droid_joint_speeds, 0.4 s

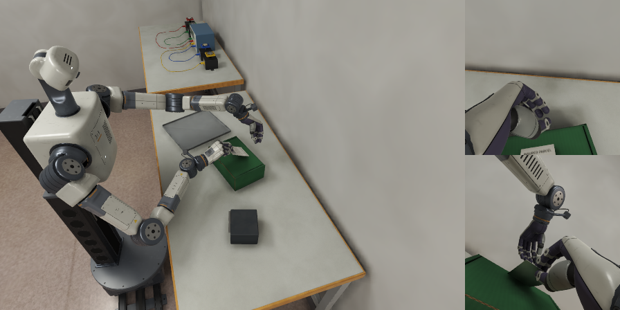R joints 39 16 -66 95 -50 -39 88, 628 89 950, 78 38 -50, 45 21 87, 0, tips 15 41 124, 24 52 125, 7 51 125, -10 42 56, -22 42 51. L joints 69 19 -53 60 44 -73 79, 770 130 960, 10 -52 -85, -78 -57 26, 6, tips 15 -36 124, 21 -57 125, 4 -57 125, -13 -58 122, -28 -60 109. Torso joints 683. Base. Camera 538 -845 1807, 8 72 -69, 99 -11 0

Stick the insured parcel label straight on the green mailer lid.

[-0.06, 0.01, -0.01, -0.02, -0.13, 0.05, 0.07, 1.00, 0.000, 0.000, 0.000, 0.000, 0.000, 0.000, 0.000, 0.000, 0.000, 0.000, 0.000, 0.000, 0.000, 0.000, 0.000, -0.15, 0.17, -0.07, 0.61, -0.06, -0.20, 0.37, 0.94, 0.000, 0.000, 0.000, 0.000, 0.000, 0.000, 0.000, 0.000, 0.000, 0.000, 0.000, 0.000, 0.000, 0.000, 0.000, -0.002, 0.000, 0.000, 0.000]
